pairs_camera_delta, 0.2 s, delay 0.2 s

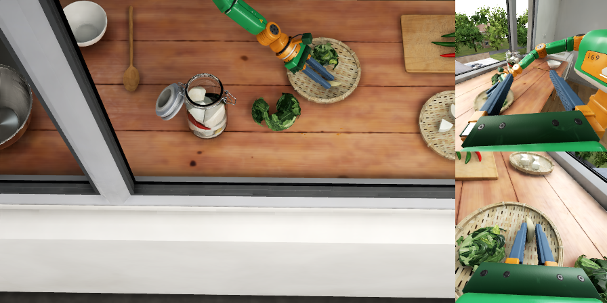R 288 -203 1908, 77 53 35, -38 82 -42, 18. L 337 -588 1792, -86 50 -12, -52 -83 19, 80. Camera 2533, -2 -39 -92

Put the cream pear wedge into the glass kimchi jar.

R: position x=-21 y=-17 z=-38 rotation rx=+5.3 ry=+1.7 rz=+10.8 grip=-2 | L: position x=+0 y=+0 z=+0 rotation rx=-0.1 ry=+0.0 rz=+0.0
